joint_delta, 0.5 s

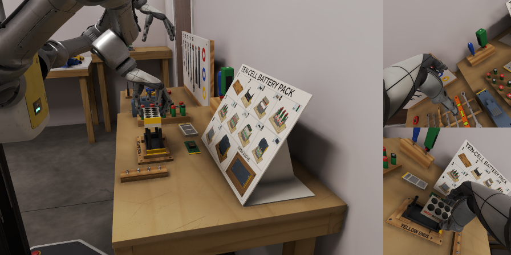R joints 120 57 -103 130 -106 69 -75, 479 -100 143, 0 -1 -100, 100 -5 0, 46, tips 13 19 134, 25 80 135, 7 81 135, -11 47 60. L joints 58 78 -13 123 82 -103 51, 560 369 325, 0 0 -100, -100 0 0, 104, tips 9 10 133, 25 -112 135, 6 -113 135, -11 -113 131. Torso joints 639. Base. Camera 419 -1038 448, 18 91 -36, 98 -21 -2

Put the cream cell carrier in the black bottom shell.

R491464512484491490501485t501515498i499493499m500494499r500500500 L499500501501500501500500 B500500500
